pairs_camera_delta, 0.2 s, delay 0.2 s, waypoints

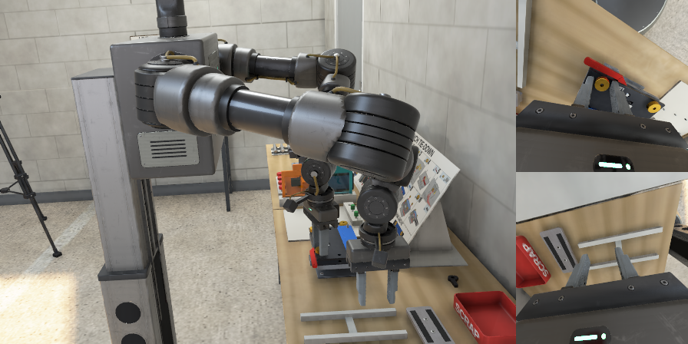R 235 248 920, 6 94 32, -100 7 -1, 46. L 156 187 1163, 6 95 32, -26 -30 92, 31. Base. Camera 637, -6 -95 -32

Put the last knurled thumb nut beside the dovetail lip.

R: position x=+0 y=+0 z=+0 | L: position x=+13 y=-28 z=+28 rotation rx=-1.1 ry=-16.9 rz=-5.7 | base forward=+0 left=+0 turn_left=+0.1
